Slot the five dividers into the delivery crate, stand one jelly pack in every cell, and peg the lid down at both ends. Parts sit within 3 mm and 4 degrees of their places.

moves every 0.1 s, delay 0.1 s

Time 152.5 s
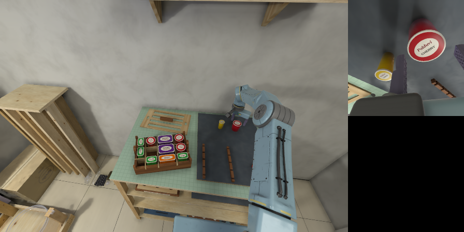C543 R590664418500600500579500439064e580586341

R502507499
R501503499
hold
hold
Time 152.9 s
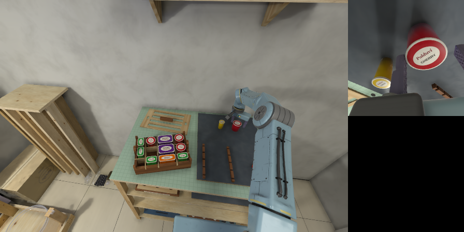C543 R591666417500600500579500438064e581588342

R500500500500500500486
hold
hold
hold
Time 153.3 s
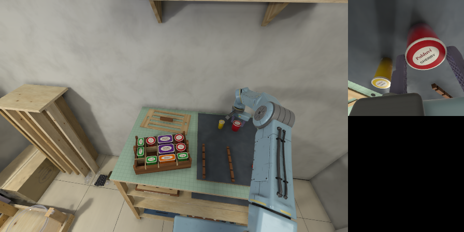C543 R591666417500600500579500438052e581587342

R500497500
R500486500500500500497
R500471500
R499457500
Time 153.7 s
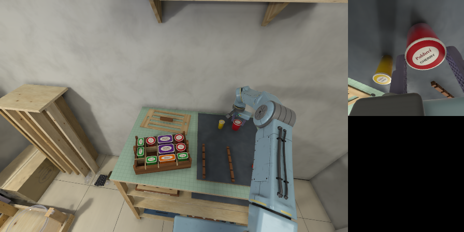C543 R591662417500600500579500438052e580586341

R497450499
R486453495e493472490
R472460490e490467487
R460473485
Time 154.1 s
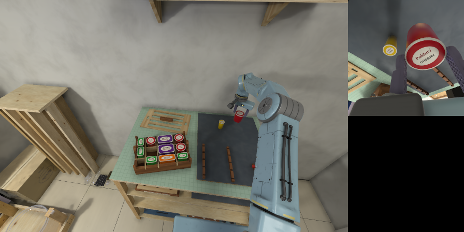C543 R586643416500600501579500438052e578575338

R454483482
R451491480
R451495480
R450498480
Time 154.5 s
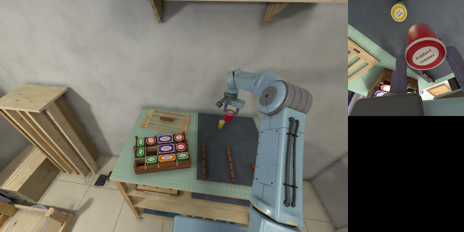C543 R567636408500600501578500438052e571561331

R450500480
R450500480499499500500
R450501480e481487494
R450501480
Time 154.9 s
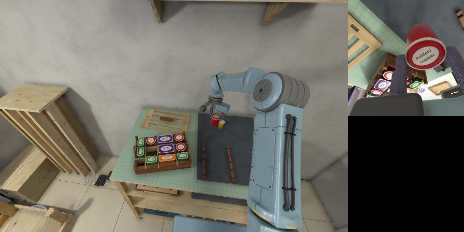C543 R545636399500600500579500439052e561553327

R451501480
R450501481
R450501481
R450501480
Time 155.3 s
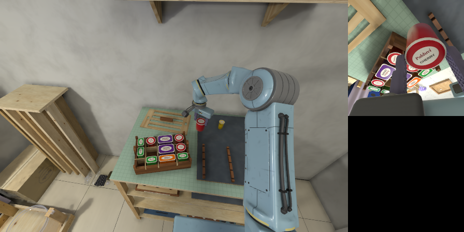C543 R524637391500600500579500439052e552548325

R451501479
R451501480e477498497
R450501480
R450501480
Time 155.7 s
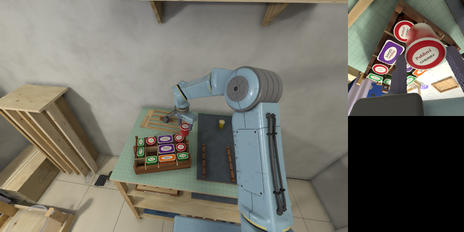C543 R502638382500600500579500439052e541546323

R450501480
R451502480
R451502480
R451502480
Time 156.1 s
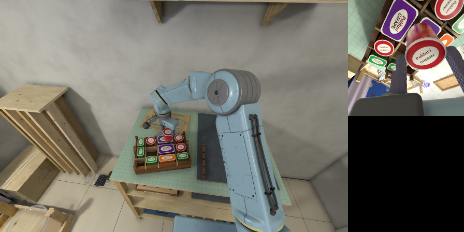C543 R480639374500600500579500439052e529547322

R453504481e474508500
R463511485
R475518490
R487517495
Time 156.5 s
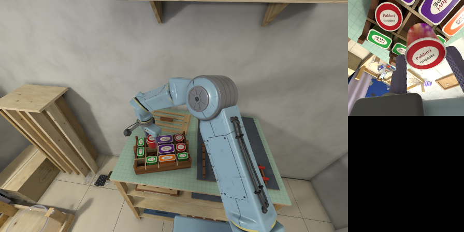C543 R463642367500600500579500439052e517550322

R495512498
hold
R501501500
hold
